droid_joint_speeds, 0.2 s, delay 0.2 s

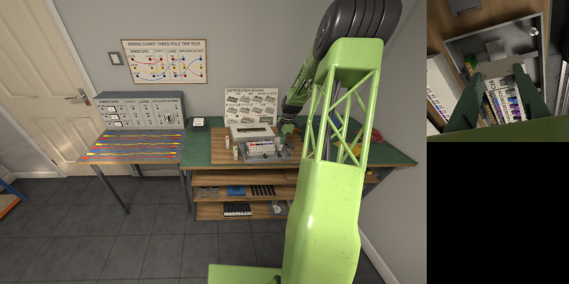R joints 13 36 105 0 39 69, 813 -172 100, 0 0 -100, -99 -16 0, 44. Torso joints 581. Base. Head 3 38. Camera 26 200 694, 78 4 -62, 6 -100 0

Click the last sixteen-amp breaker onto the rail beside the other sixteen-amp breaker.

[-0.05, 0.02, 0.06, 0.00, -0.08, 0.05, 0.72, 0.000, 0.000, 0.000, 0.00, 0.00, 0.00]
